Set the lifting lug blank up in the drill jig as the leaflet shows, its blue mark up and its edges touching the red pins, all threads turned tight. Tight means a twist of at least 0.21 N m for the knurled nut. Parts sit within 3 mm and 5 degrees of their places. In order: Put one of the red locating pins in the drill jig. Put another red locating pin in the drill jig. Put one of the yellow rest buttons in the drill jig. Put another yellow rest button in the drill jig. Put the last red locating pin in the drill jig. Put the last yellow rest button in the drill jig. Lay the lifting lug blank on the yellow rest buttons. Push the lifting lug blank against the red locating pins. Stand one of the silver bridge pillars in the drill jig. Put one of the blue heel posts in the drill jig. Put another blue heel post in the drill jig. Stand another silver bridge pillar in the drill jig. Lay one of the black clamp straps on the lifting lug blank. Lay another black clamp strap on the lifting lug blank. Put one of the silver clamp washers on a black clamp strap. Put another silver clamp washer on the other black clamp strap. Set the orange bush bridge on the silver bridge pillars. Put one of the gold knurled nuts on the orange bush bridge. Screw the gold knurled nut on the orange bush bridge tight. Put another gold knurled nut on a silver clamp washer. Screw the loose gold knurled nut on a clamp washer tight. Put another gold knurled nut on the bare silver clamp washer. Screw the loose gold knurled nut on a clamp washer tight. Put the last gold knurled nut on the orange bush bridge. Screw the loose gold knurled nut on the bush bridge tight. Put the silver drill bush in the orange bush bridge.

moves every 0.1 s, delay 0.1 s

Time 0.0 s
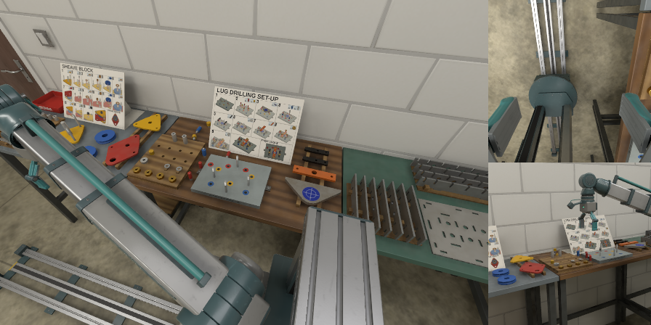C545 R363620362500600500530500595096e382573349

hold
R506504504500501500500
R515510511500503500500
R527518520500506500500
R538525528500509500500
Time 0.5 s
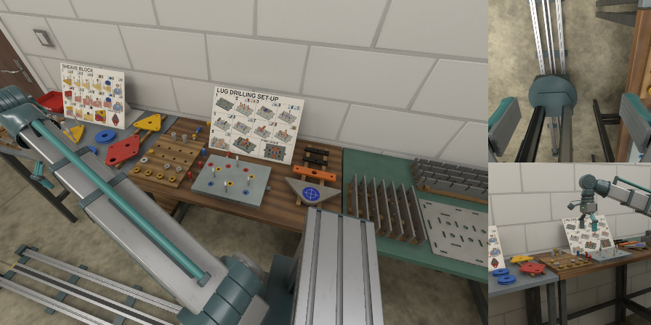C545 R366622364500600500532500595096e384574350

R545529533500512500500
R548532536500514500500
R549532536500515500500
R549532537500516500460
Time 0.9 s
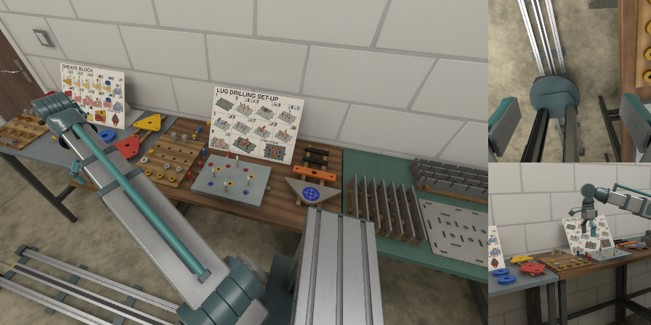C545 R381633375500600500545501589096e396582358

R550532536501517499460
R549532537501518499460
R549532536501518499460
R549532537500518500460
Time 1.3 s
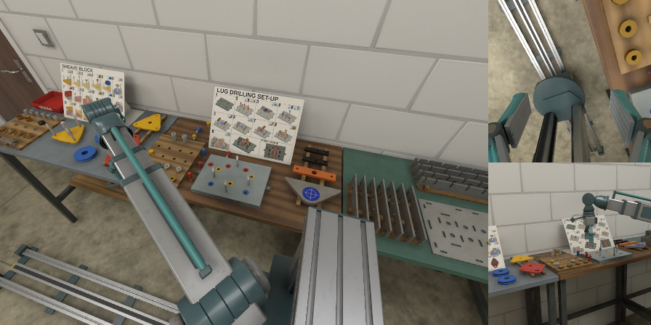C545 R398644388500600500563500578073e411592368

R550532536500517500464
R550533537500517500500
R549532536501516499500
R549532536501515499500
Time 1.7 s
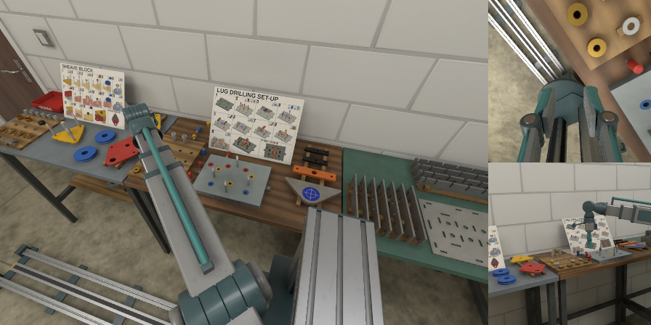C545 R418657402499600499579501561030e430604381

R546532535501514499500
R543532532500512500500
R533529525500509500500
R522524516501506499500
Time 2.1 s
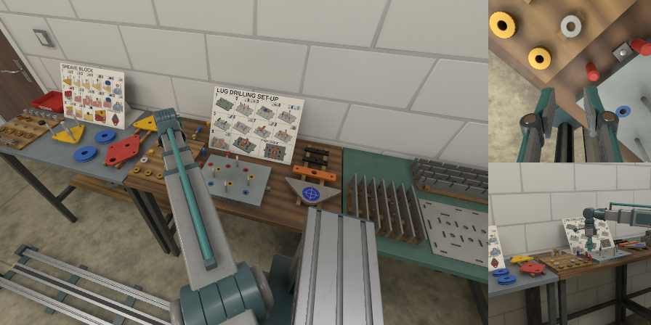C545 R431667412499600499587501550030e439611388

R512516508501503499500
R505509503
hold
hold
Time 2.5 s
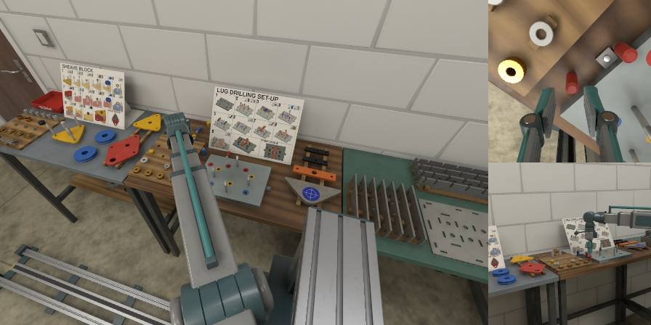C545 R436672415500600500589500546030e444616392

hold
R501510501
R502520501500501500500
R502524501
R501520500
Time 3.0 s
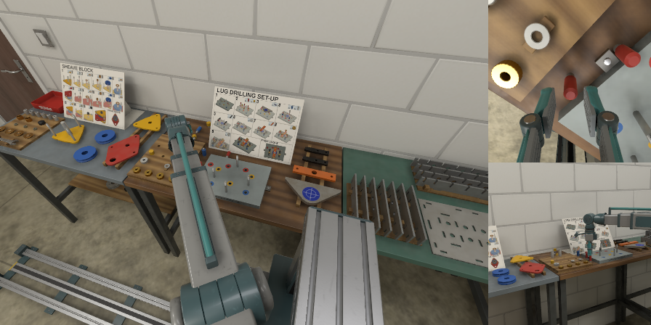C545 R436676415500600500589500546030e444619392

R501511500
hold
R500501500
R500500500500500500478
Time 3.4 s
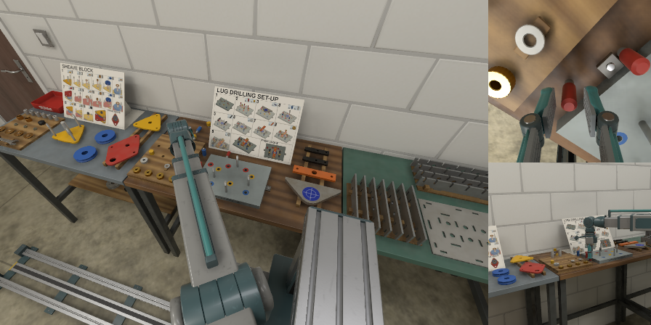C545 R436680415500600500589500546030e445623392

hold
R500500500
hold
hold
hold
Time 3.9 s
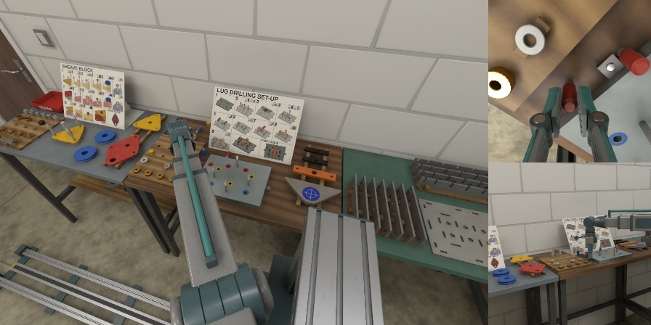C545 R436680415500600500589500546015e445623392

hold
hold
R503489498500501500500
R509478494500502500500
R523471485500504500500
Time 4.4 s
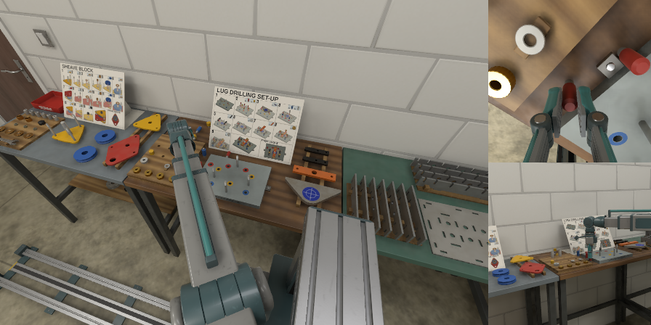C545 R437680415500600500589500546015e445623392

R538472477500507500500
R551479473500509500500
R558486475500510500500
R563493483500511500500
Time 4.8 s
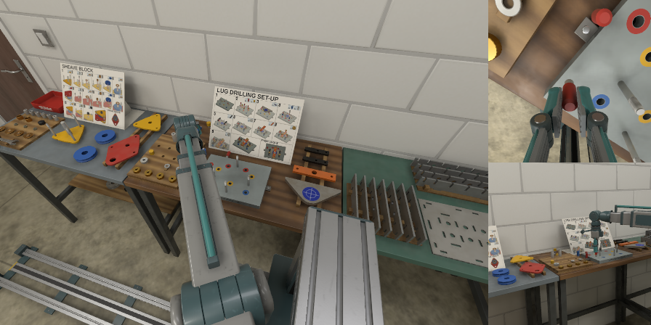C545 R448670409500600500592500539015e455615385

R565497492500511499500
R565500505500512499500
R564502516500512499500
R560503528500511499500
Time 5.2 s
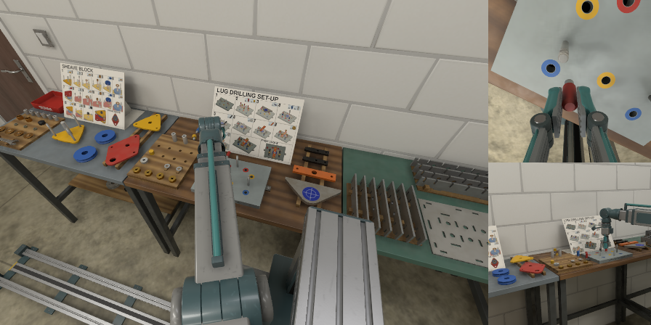C545 R470668405499600500596500526015e473614380

R555504537500510499500
R547506541500509499500
R539508541500508499500
R528510532500506499500
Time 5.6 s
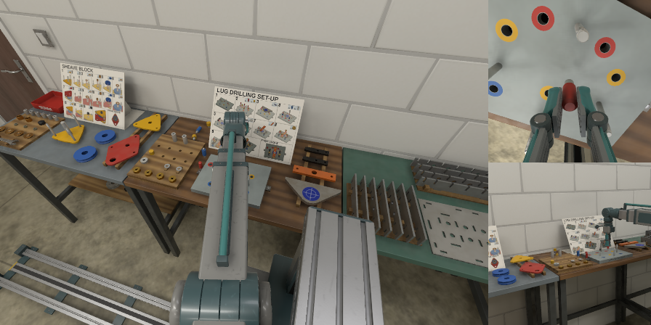C545 R489670415500600500599500514015e489614391

R517510522
R508507511
hold
hold
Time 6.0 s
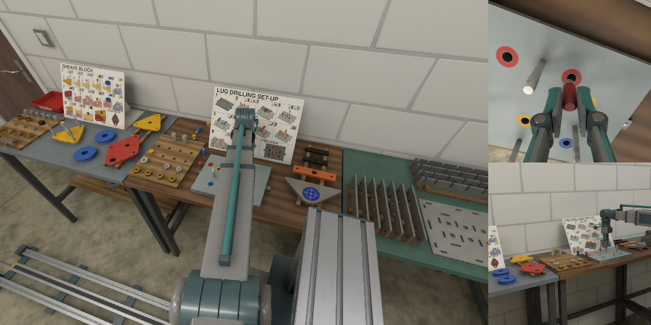C545 R497673425500600500600500509015e495617400

hold
R500500500
R501501499
R501502499
R501504499
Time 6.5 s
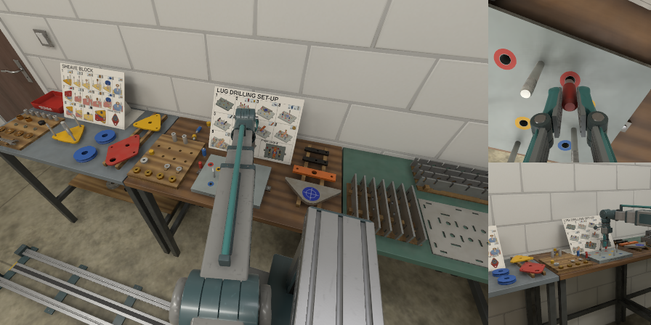C545 R497674424501600500600499509015e495618400

R500506500
R500507500
R500507500
R500506499
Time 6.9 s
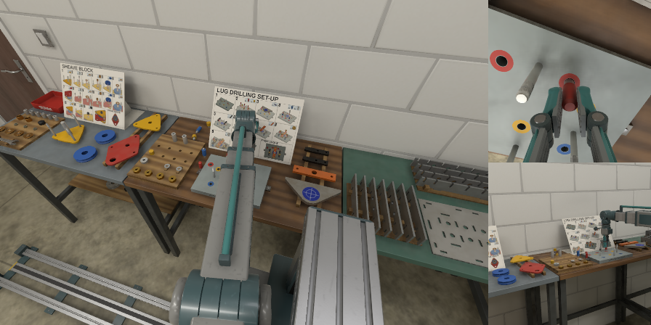C545 R498676425501600500600499509015e495619400

R500506499
R500506499
hold
hold
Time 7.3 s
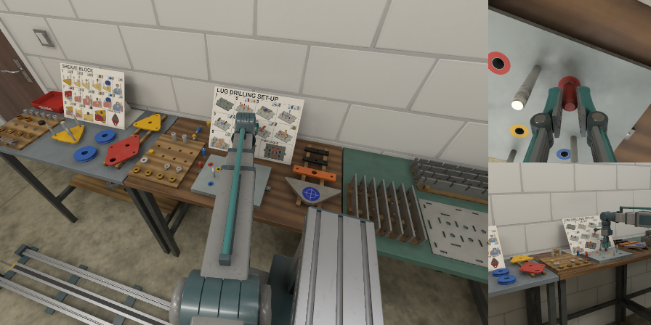C545 R498678424501600500600499509015e495621399

R500501500
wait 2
R500500500500500501510
R500500500500500501509
hold
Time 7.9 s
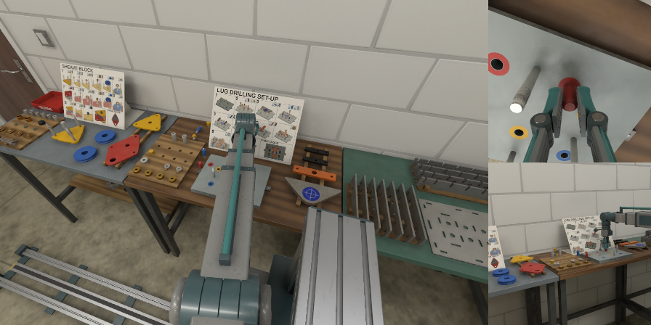C545 R498678424500600500600500509015e495621400

hold
hold
hold
R500497500
R500488500
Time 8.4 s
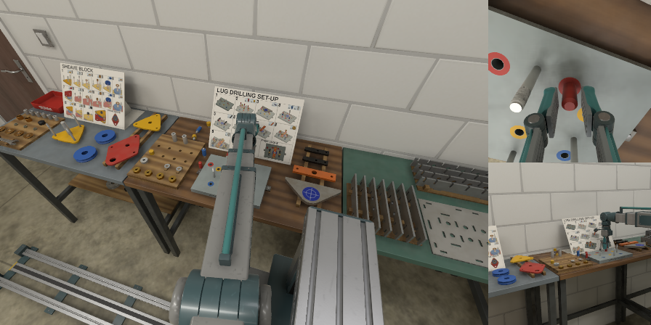C545 R498678424500600500600500509024e496621400

R497476499500499500500
R488463498500497500500
R475457497500495500500
R458464497500493500500
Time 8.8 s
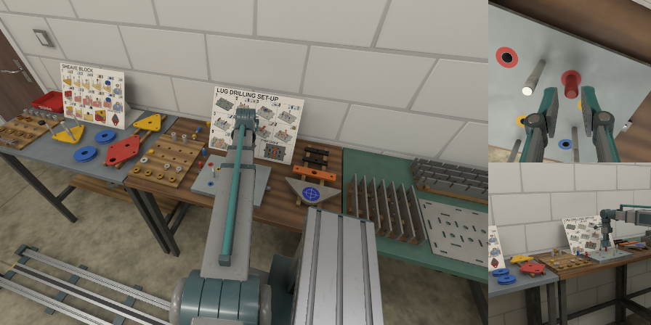C545 R496671424500600500600500510024e494616399

R444477497500492500506
R434492500500491500500
R430502504500491500500
R431509509500491500500
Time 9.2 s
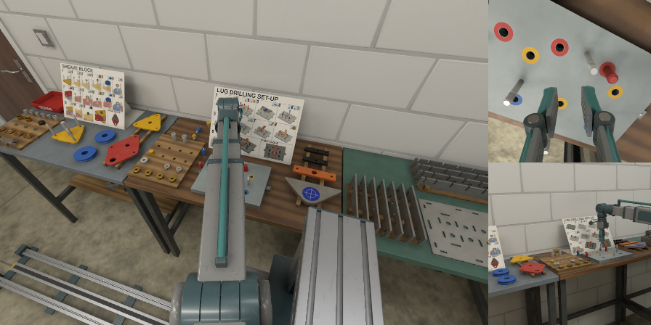C545 R479662424500600500598500519028e480608399

R433514512500491500500
R439519515500492501500
R448522515500493501500
R464523512500495501500
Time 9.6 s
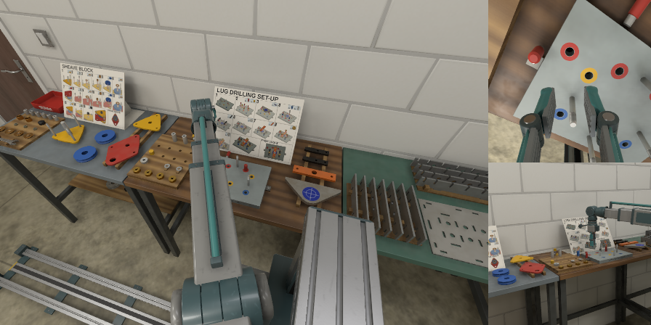C545 R454667428501600500595499530030e457613404

R479520508
R491513503
hold
hold
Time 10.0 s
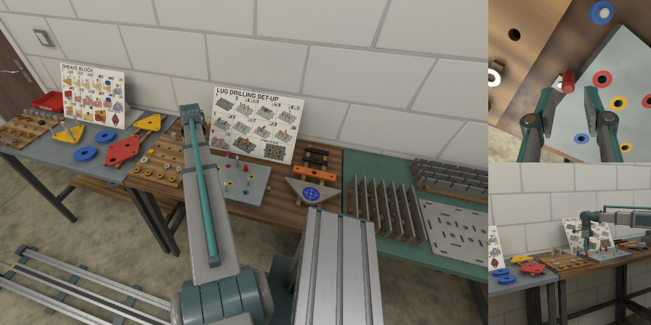C545 R446673431500600500594500533030e452617406

hold
R500509499500499500500
R500518499
R500521499
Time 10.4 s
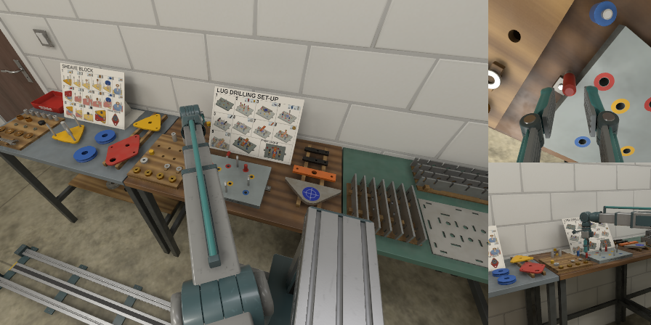C545 R446675431500600500594500534030e452618406

R500517500
R500510500
hold
hold
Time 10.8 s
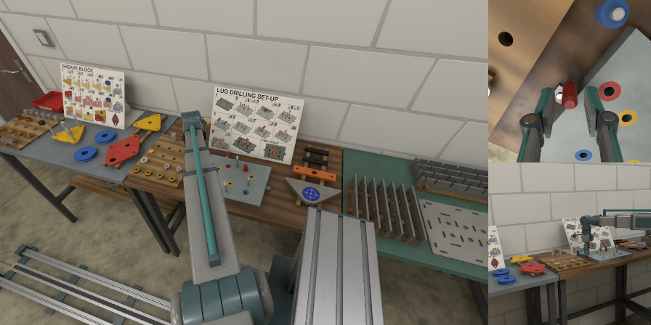C545 R446680430500600500594500534030e452623406

R500500500500500500478
hold
hold
hold
hold
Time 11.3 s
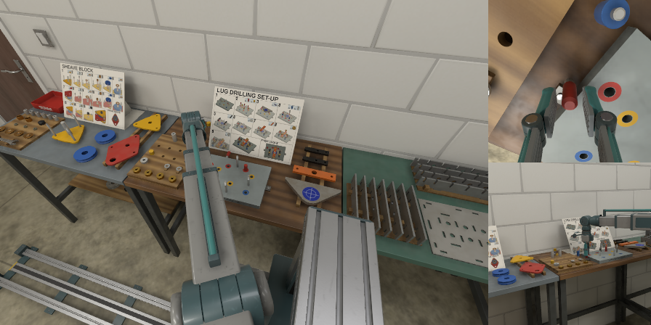C545 R446680430500600500594500534017e452623406

hold
hold
hold
R501488500500499500500
R505476500500497500500
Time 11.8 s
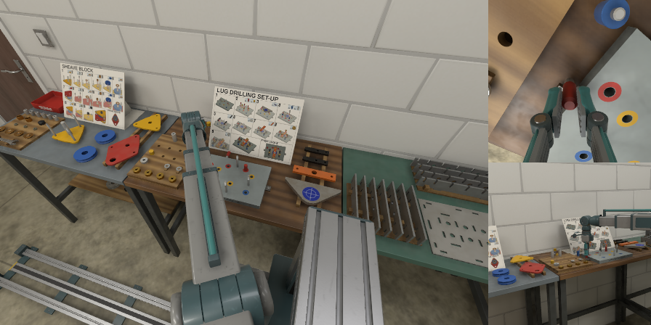C545 R446680430500600500594500534015e452623406

R520468500500493500500
R536469500500490500500
R551479501500488500500
R558492501500486500500
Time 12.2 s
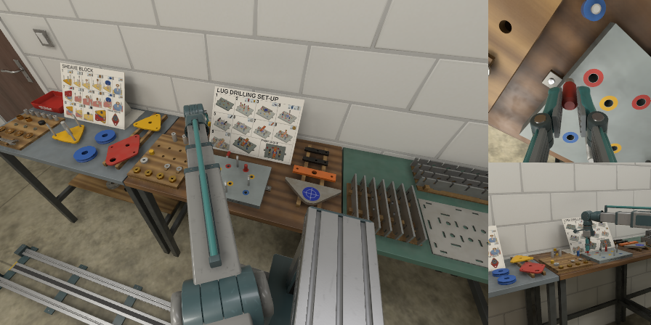C545 R452671430500600500591500541015e457616406

R558503501500487500500
R552509501500489499500
R538512500500492499500
R524512500
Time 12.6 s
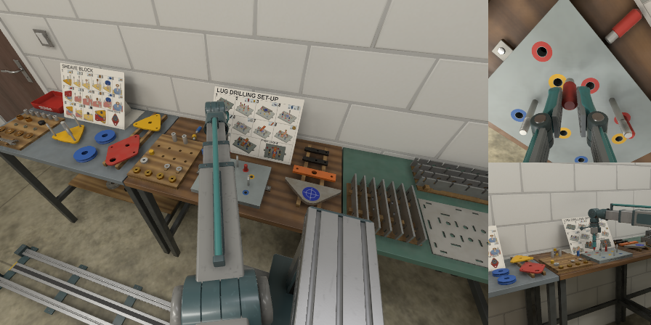C545 R473671431499600500583500555015e476616406

R512509500
R505504501500499500500
hold
R500500500
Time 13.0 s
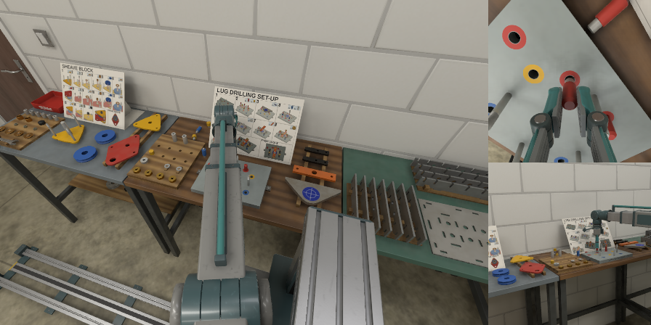C545 R478673431500600500582500558015e479617406

hold
hold
R500501500
R499502499
R499504499
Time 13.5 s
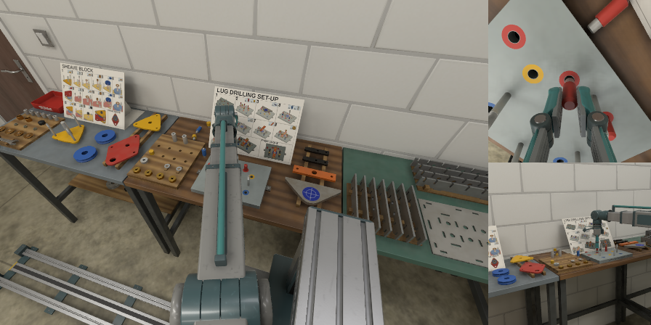C545 R478674431500600500582500558015e479618406

R500506499
R500507500
R500507500
R500507500
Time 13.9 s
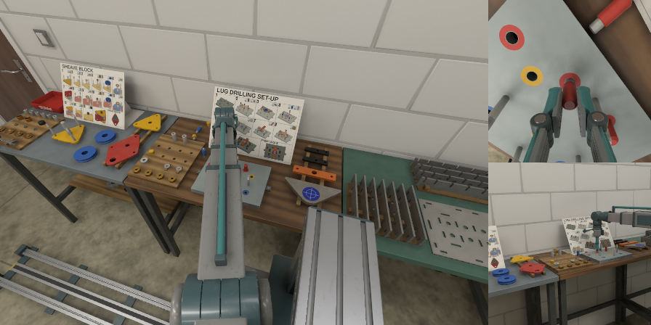C545 R478676430500600500582500558015e479619405

R500507500
R500506500
R500504500
hold
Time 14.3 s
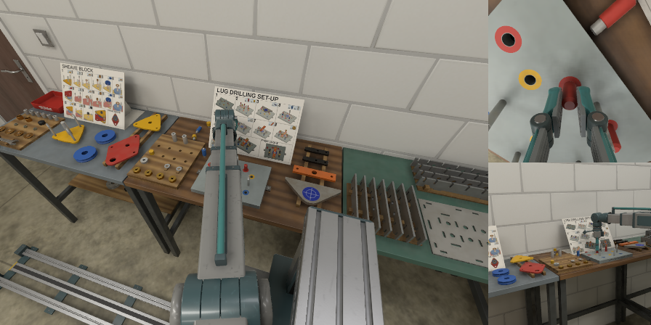C545 R478678430500600500582500558015e479621405

hold
R500501500500500500510
R500501500500500500509
hold
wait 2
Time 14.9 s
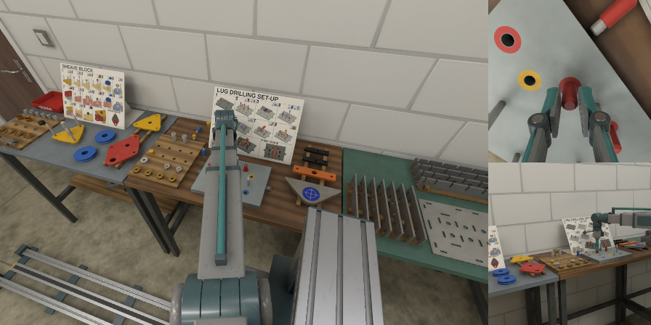C545 R478678431500600500582500558023e479622406

hold
R500498500
R499489500500498500500
R498479500499495500500
R492471502498489500500
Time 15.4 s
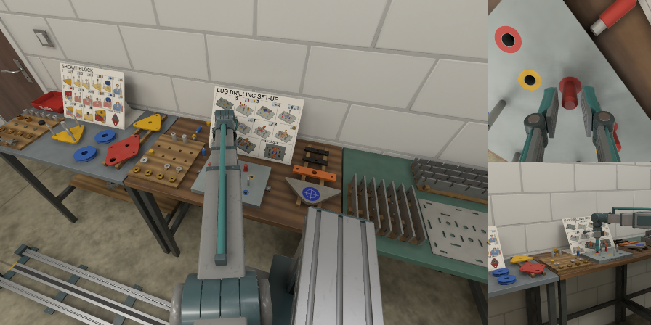C545 R477677430500600500581500558024e479621405

R486468503497483500500
R479472505496479500500
R475478506496478500500
R472485508496478501500
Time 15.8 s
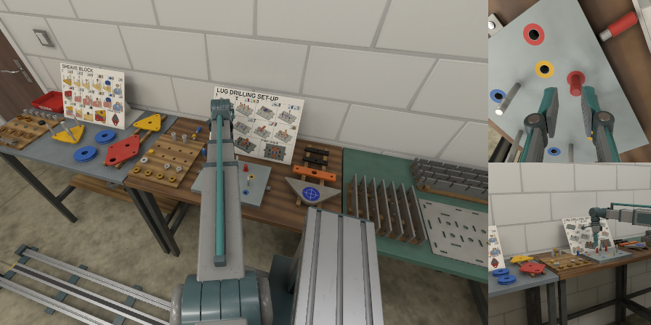C545 R473667431500600497570502571024e475612408

R471489509496478501500
R472492510496477502500
R473495510496477502500
R474496511496477502500
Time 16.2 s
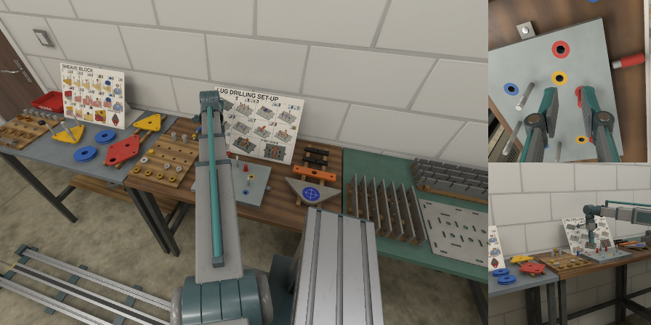C545 R463662435500600492545507589024e465608416

R475498512496478502500
R476499513496478503500
R477500513496478503500
R479500514496477503500
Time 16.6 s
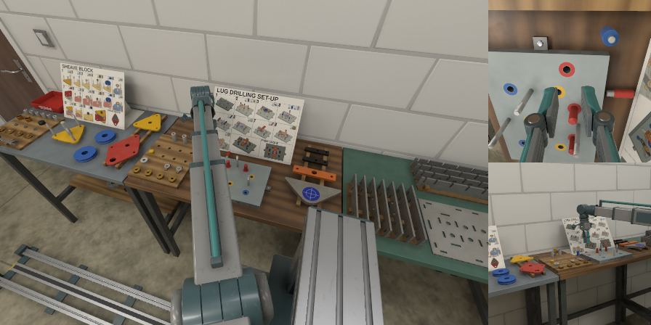C545 R455662439501599488523512597024e459608421

R479500515496477503513
R480501515496478504500
R481502516496478504500
R482503517496478504500
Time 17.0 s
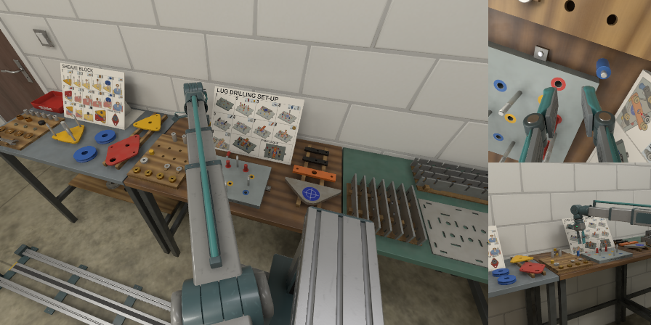C545 R447662444501599483495517598028e452608429

R483503518496478505500
R483503518496478505500
R484502519496478505500
R485503520496478505500
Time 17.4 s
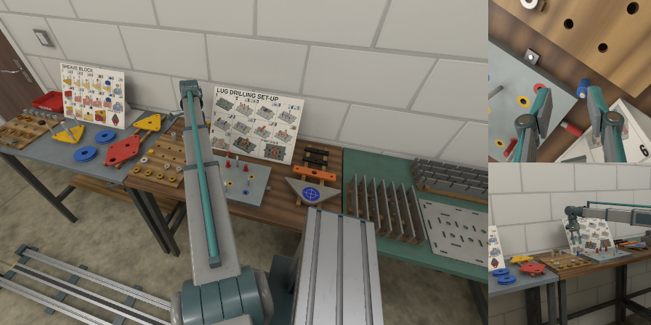C545 R441663450501598478465521591037e446609440

R487503521496478505500
R488504521496478506500
R489504522496478506500
R489504523496479506500
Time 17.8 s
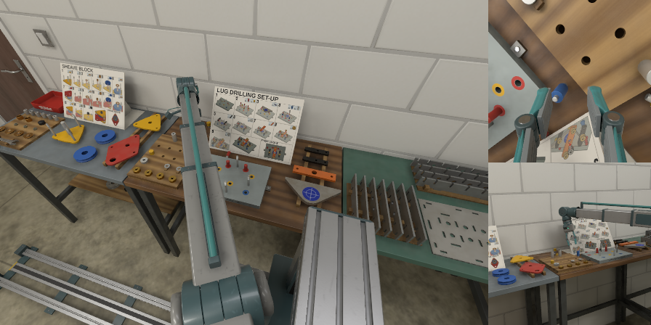C545 R437664457501597474444522580037e442610447

R490504523496479506500
R491504524496479507500
R492505524496478507500
R493505526496478507500
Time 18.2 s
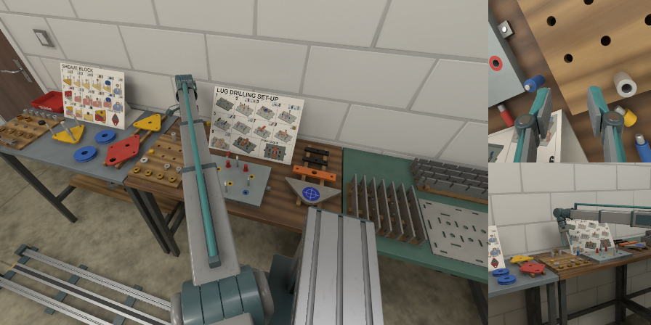C545 R433665465501595469424521561037e439612458

R494506527496479507500
R495507527495479508500
R496509528495479508500
R497512529496479508500
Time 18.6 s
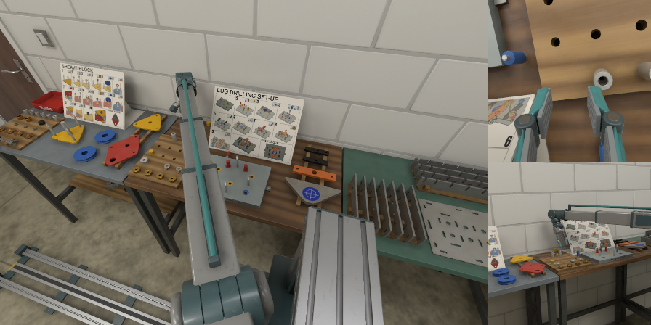C545 R431667474501594465409516538037e436615470

R497514530496479508500
R499518530496480509500
R499520528496481509500
R500522520497484507500
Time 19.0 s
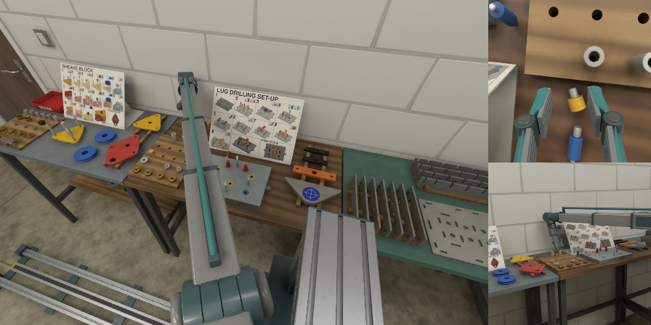C545 R430673485501592460401506510037e435622486

R500519512498488505500
R500512505
hold
hold
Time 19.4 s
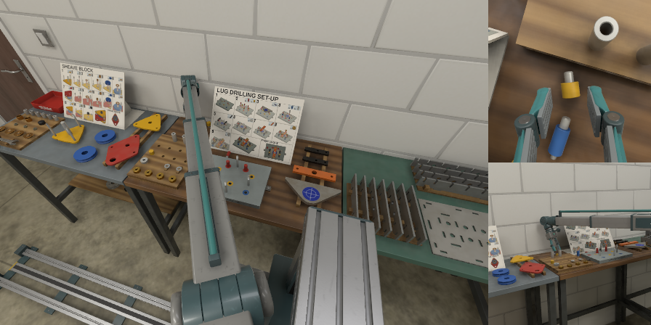C545 R430678490502591458400500497037e435627490

hold
R499512499
R499522500
R499525500
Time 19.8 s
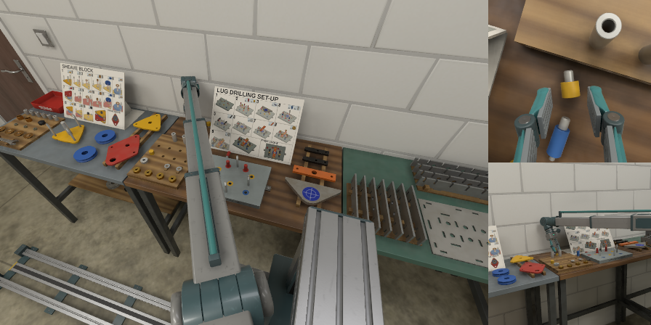C545 R430680490502591458400500497037e435627490

R499520500
R499511500
hold
R500502500
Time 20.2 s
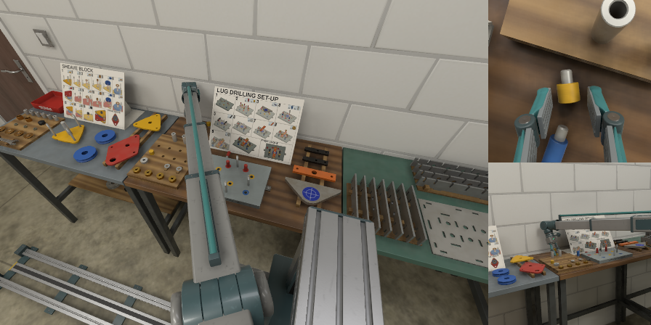C545 R430687490502591458400500497037e435634490

R500501500500500501475
hold
hold
hold
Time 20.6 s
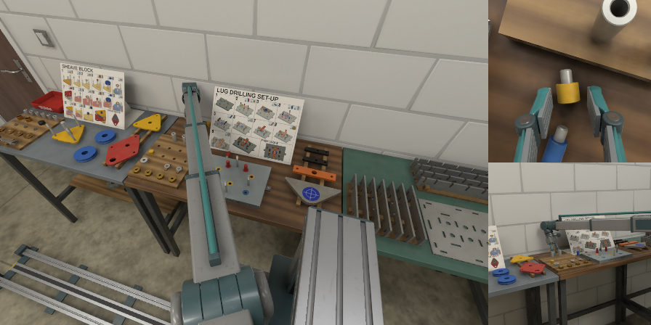C545 R430687490501591458400500497033e435634490

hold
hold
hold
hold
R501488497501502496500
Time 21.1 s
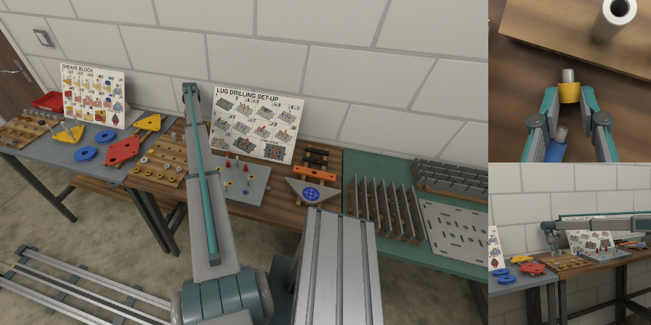C545 R430687490501591458400500497022e435634490

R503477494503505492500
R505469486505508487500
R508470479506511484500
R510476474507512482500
